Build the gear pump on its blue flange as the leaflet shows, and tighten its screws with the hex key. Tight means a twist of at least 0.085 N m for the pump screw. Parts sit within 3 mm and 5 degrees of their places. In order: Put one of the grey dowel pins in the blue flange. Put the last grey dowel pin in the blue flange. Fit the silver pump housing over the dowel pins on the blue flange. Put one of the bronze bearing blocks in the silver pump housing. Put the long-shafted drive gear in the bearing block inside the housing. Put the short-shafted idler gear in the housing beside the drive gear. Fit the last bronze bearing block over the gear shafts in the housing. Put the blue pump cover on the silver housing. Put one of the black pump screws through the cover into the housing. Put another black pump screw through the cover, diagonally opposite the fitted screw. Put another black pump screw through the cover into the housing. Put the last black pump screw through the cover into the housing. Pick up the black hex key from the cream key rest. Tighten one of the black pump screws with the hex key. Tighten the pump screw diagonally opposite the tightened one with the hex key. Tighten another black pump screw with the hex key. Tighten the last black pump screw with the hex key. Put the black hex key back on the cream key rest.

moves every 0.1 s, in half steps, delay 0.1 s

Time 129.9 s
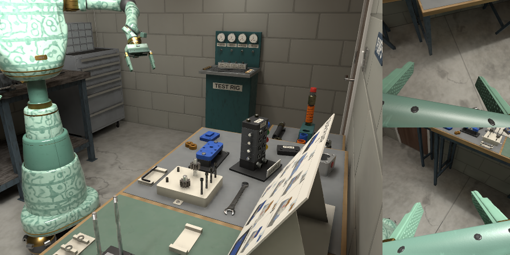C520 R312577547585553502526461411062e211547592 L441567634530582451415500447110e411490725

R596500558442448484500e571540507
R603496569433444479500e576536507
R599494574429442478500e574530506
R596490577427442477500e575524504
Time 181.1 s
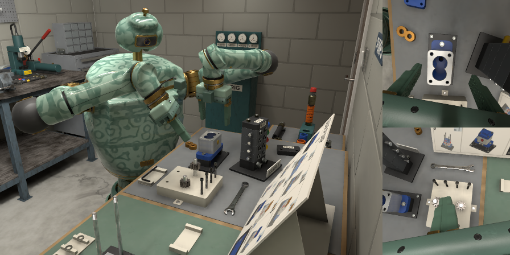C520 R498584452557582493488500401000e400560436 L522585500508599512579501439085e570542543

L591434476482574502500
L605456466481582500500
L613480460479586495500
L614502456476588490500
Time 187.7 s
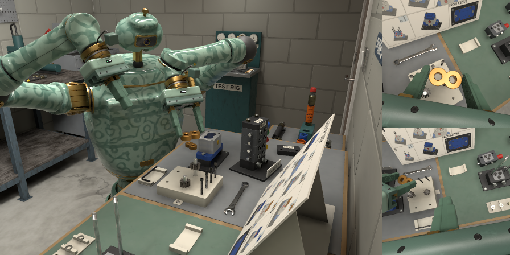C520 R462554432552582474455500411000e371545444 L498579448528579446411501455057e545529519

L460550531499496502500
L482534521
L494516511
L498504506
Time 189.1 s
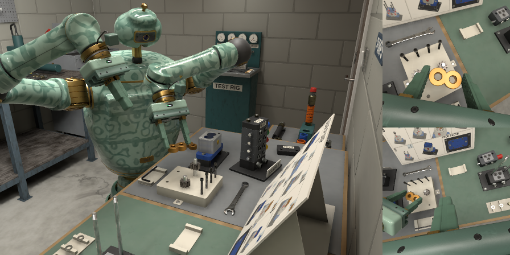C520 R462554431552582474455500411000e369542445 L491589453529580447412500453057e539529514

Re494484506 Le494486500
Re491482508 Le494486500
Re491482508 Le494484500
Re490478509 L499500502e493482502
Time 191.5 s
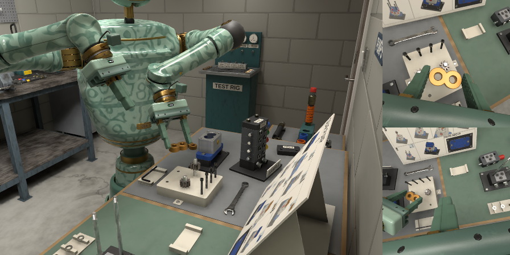C520 R464554433552582475457500410000e365527451 L493589455530580447413500450057e534517517

B484491548
B481489558
B479488565
B478487570
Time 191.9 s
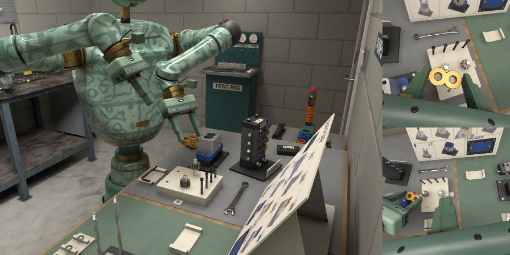C520 R477554443555582483471500404000e375527446 L502589469538580453422500438057e533517534

B477486574
B476486575
B477486573
B478487568
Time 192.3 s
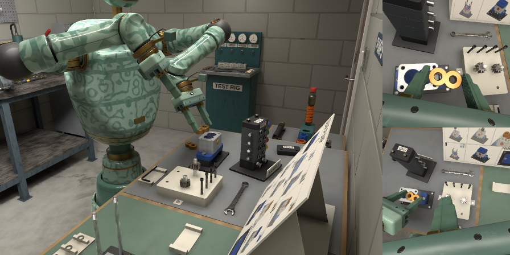C520 R493554461558582496493500400000e393527441 L512589492547580462438500422057e528517562

B480488562
B483490553
B486492543
B490495531
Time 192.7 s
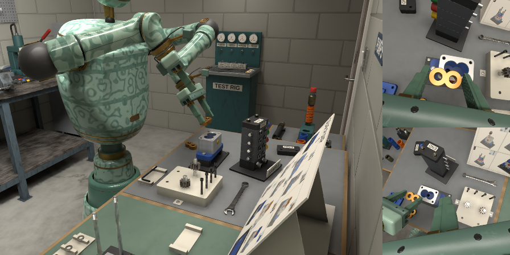C520 R503554478558582506511500401000e409527440 L515589511553580471453500412057e518517585

B494497518
hold
hold
hold
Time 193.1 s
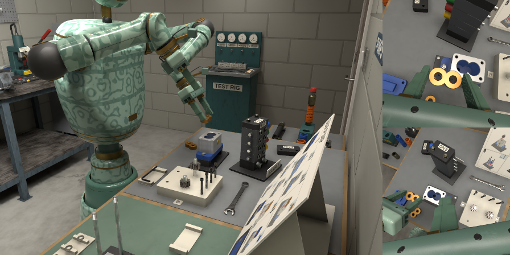C520 R505554482557582509516500401000e414527440 L516589516555580474457500410057e514517591

hold
hold
L493500485
L486504468
L482508454
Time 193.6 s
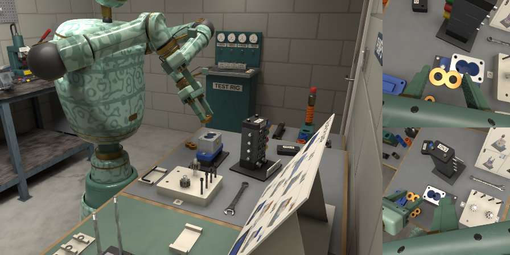C520 R505554482557581509516500401000e414527440 L516589515555580474457500410057e513517590

L479512449
L484516461
L489518475
L496510488
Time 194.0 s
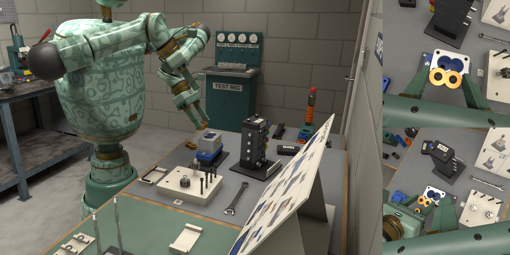C520 R505554482557581509516500401000e414527440 L512592505555580474457500410057e509521581

L497502497
hold
hold
L510500497
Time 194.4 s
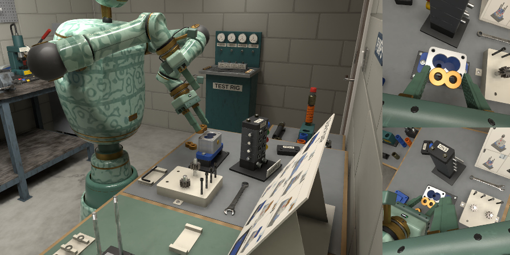C520 R505554482557581509516500401000e414527440 L511594503555579474457500410057e508523579

L522504491
L527504488
L527502488501502498500
L522502491
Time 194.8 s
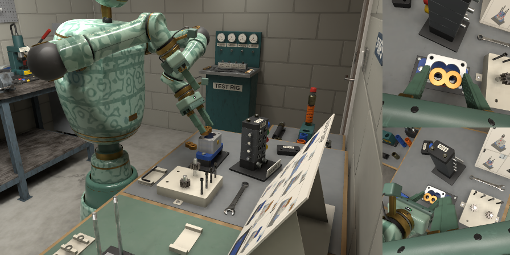C520 R505554482557581509516500401000e414527440 L516595501555580474457500410057e508524579

L515504494
L505504498
L500504500
L500506500
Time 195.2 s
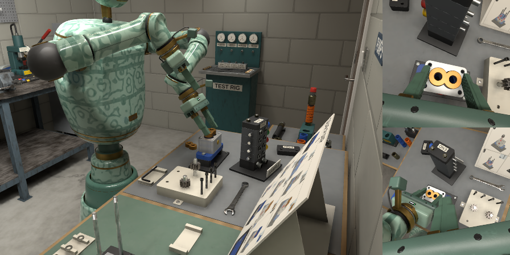C520 R505554482557581509516500401000e414527440 L519596500555579474456501410057e508526579

L500508500
L497506501
L497504501
hold
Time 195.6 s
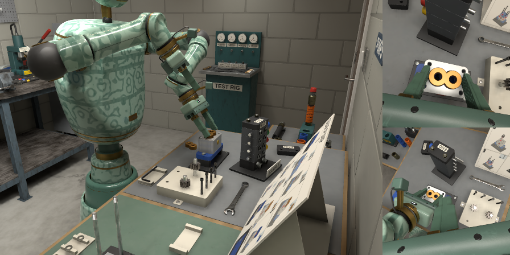C520 R505554482557581509516500401000e414527440 L519598500555579473456501410057e508527579

hold
hold
R499520489500500500539 L499500502500500500510
R498544474
R499568460500502500500 L500498500
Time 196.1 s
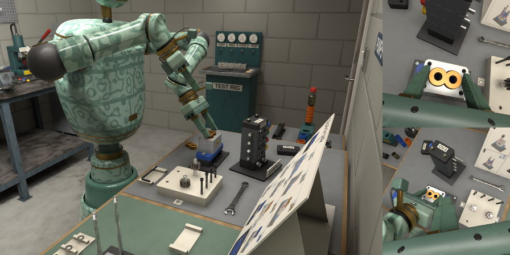C520 R505555481557582509516500401000e413528440 L519598500555579473456501410064e508527579

R500586451500504500500 L500494500
R498594449500504500500 L498484499
R498594451498504499500 L499470504
R498592455498504499500 L506456519
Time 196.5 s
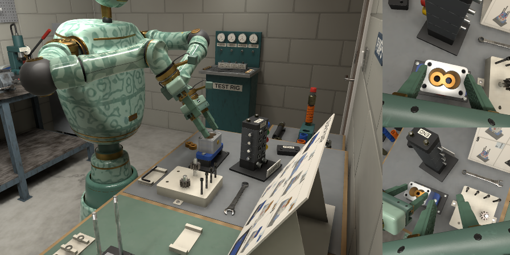C520 R505573471557582508514500401039e407537439 L519597500555579474456501410067e508527579

R499586460500504500500 L514446541
R499570472 L522440565499500502500
R498550487 L530438584501500503500
R499526496 L533442596501500503500
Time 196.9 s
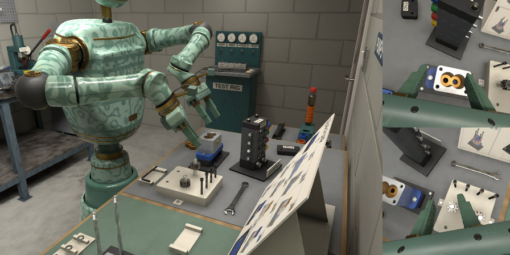C520 R505592462557582507511500401039e404545439 L522586508555579473456500410067e512518588

L534448598501500503500
L534452598503500503500
L533456596e507466604
L528464579501498503500
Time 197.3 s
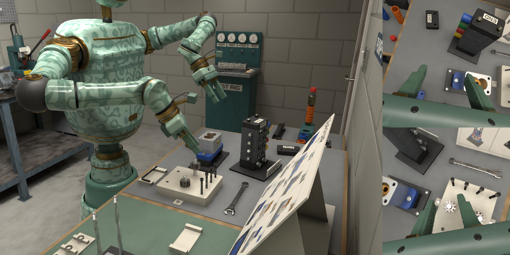C520 R505595462557582507511500401039e404546439 L530573531553581474455500410067e518508616

L521474558
L511488529
L503496510
hold
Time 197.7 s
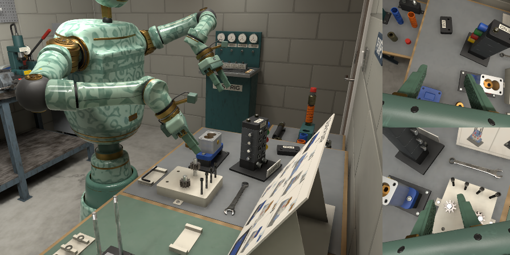C520 R505595462557582507511500401039e404546439 L534569541552581474456500410067e518506625

hold
hold
hold
R498508499500500500484
R498518499
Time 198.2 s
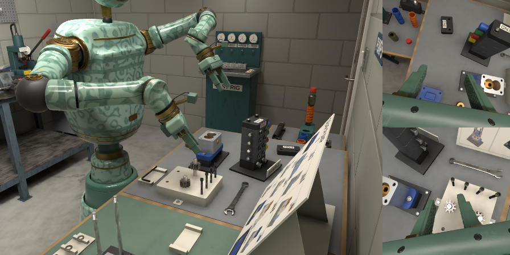C520 R505595462557582507511500401039e404546439 L534569541552582475456500410067e518506625

R500522500
R499522502499500497500
R499520502e500502500
R498520499
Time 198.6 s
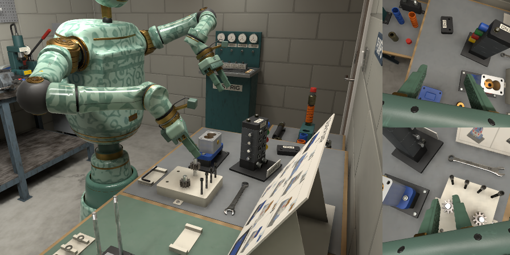C520 R505600462558581506511500401023e404548439 L534569541552582475456500410067e518506625

R500516500
R499512502
hold
hold
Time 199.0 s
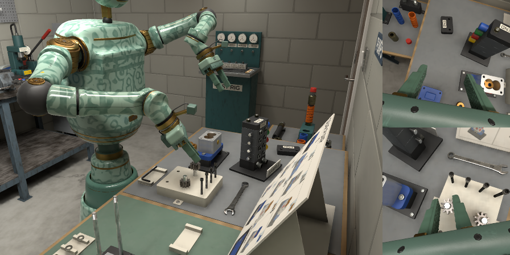C520 R505604462558581506511500401023e404549439 L534569541552582475456500410067e518506625

R498500499500500500477
hold
hold
hold
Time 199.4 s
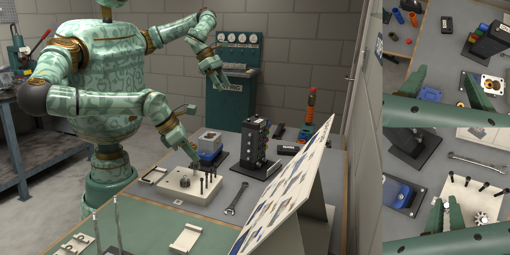C520 R505604462558581506511500401011e404549439 L534569541552582475456500410067e518506625

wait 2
R500490500
R500478500
R499466502
R501458504
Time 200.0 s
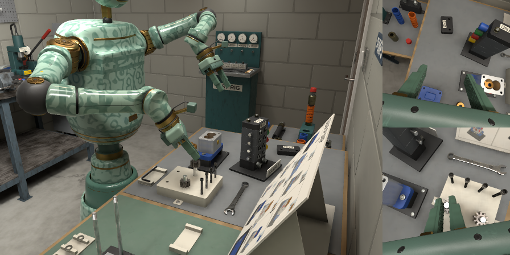C520 R505601461558581506511500401011e404548439 L534569541552582475456500410067e518506625

R501446511
R503434522
R510430552
R517432580
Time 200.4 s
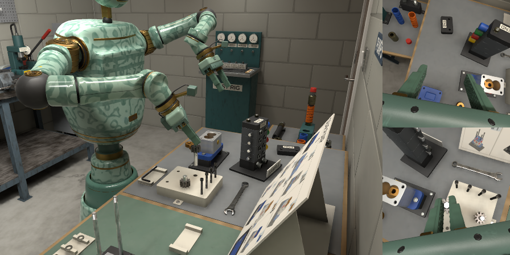C520 R505589465558581506511500401011e404544439 L534569541552582475456500410067e518506625

R522442598
R521458604
R522472609
R521482606502500501500
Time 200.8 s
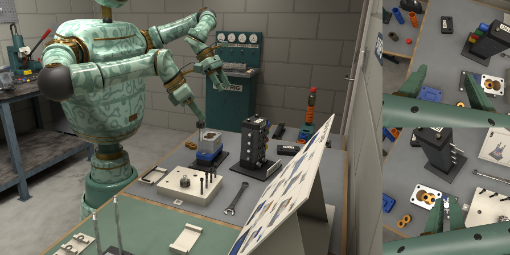C520 R510578487558581506511499401011e417540441 L534569541552582475456500410067e518506625

R516494584
R510504558
R505504529
hold
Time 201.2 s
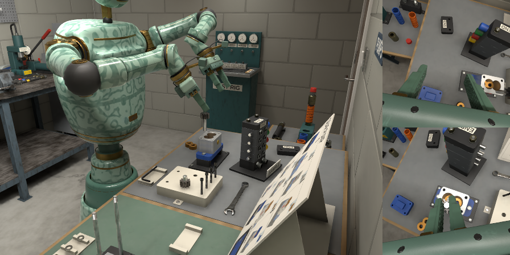C520 R514577503558581506511500401011e431538447 L534569541552582475456500410067e518506624

hold
R497498501
hold
R500498500
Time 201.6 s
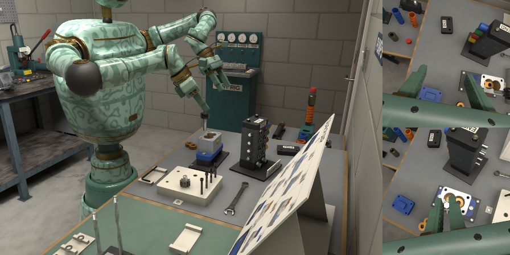C520 R514577503558581506511500401011e432539448 L534569541552582475456500410067e518506625

R508502501
R516506501
R520508503
R520506503499500497500
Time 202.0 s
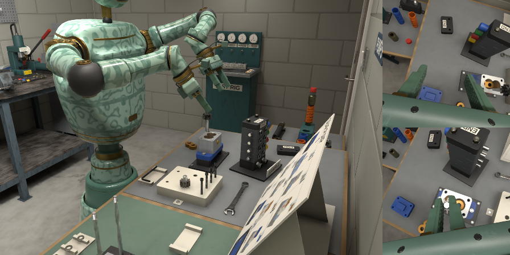C520 R517579503558581507511500401011e434540449 L534569541552582475456500410067e518506625

R516506503
R510510501
R504518501
R500528500
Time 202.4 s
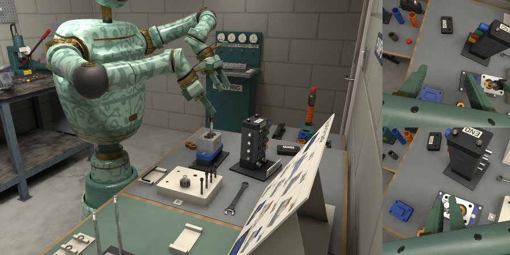C520 R520582504558581506511499401011e435542450 L534569541552582475456500410067e518506625

R498534499
R498534499
R499534502
R499536502
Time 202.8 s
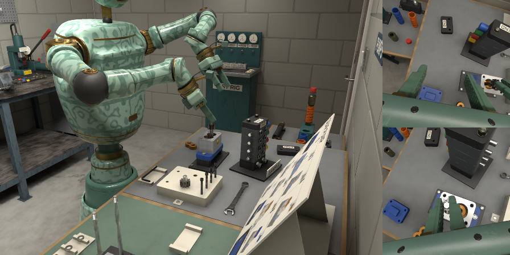C520 R520588503558581506511500401011e435545451 L534569541552582475456500410067e518506625

R498534499
R498532499
R498528499
R497522501
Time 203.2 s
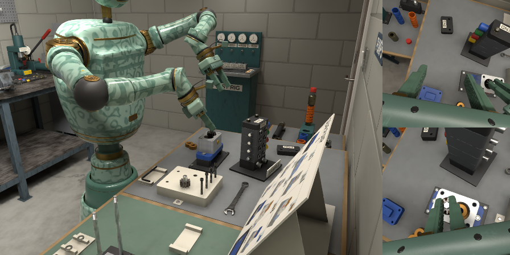C520 R520596503558581506511500401011e434550451 L534569541552582475456500410067e518506625

R497510501
hold
R500498500
hold
R499498502500500500510
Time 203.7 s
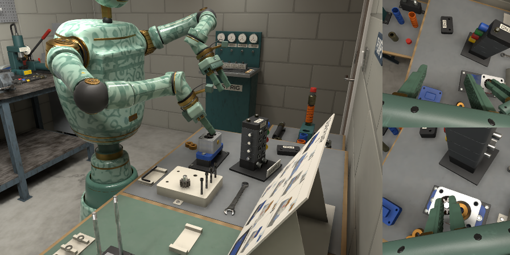C520 R520598503558581506511500401011e434551451 L534569541552582475456500410067e518506625

R499498502500500500508
R498498499
hold
hold
